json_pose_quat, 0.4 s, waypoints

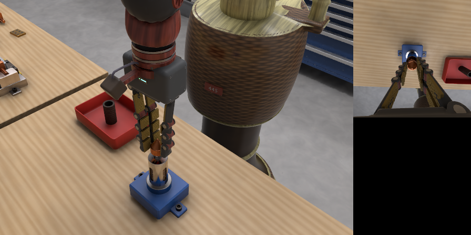R 608 94 157, 0 1 -100, -11 -99 -1, 26. Camera 950 357 591, -63 -41 -66, -55 83 1
{"arm": {"position": [0.608, 0.094, 0.157], "rotation": [0.003, -0.999, 0.055, -0.001], "gripper": 0.026}}

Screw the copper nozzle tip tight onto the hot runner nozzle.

{"arm": {"position": [0.610, 0.094, 0.147], "rotation": [0.003, -0.998, 0.068, 0.001], "gripper": 0.016}}
